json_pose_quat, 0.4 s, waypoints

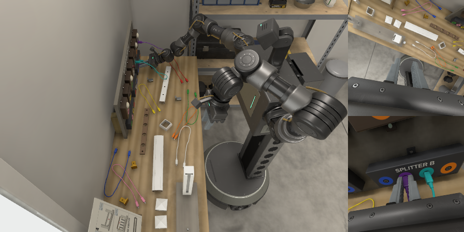R 620 -616 856, 89 -15 -42, -16 -99 0, 12. L 406 252 1335, 21 0 -98, 0 -100 0, 26. Base. Camera 605 750 2101, -9 -58 -81, -99 16 0
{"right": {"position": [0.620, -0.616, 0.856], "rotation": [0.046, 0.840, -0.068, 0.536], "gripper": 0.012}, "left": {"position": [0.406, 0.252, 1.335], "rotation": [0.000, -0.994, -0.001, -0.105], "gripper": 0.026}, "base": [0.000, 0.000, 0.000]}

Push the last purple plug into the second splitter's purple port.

{"right": {"position": [0.620, -0.617, 0.854], "rotation": [0.047, 0.828, -0.068, 0.555], "gripper": 0.000}, "left": {"position": [0.413, 0.249, 1.334], "rotation": [0.001, -0.995, -0.001, -0.102]}, "base": [0.000, 0.000, 0.001]}
